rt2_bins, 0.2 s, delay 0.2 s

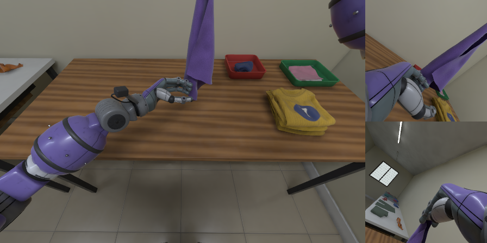R 560 -52 487, 19 76 -62, 15 60 79, 0, tips 8 54 121, 20 38 121, 1 58 130, -13 47 122. L 507 -18 222, -1 -99 -14, -100 1 0, 43, tips 15 -18 124, 21 -76 125, 4 -76 125, -13 -76 121. Base. Head 0 52. Camera 168 0 506, 62 0 -78, 0 -100 0

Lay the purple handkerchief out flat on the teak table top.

0 128 128 128 128 128 128 255 128 128 128 128 128 128 128 128 128 128 128 128 136 126 130 128 128 128 139 128 128 128 128 128 128 128 128 128 128 128 128 128 128 128 128 128
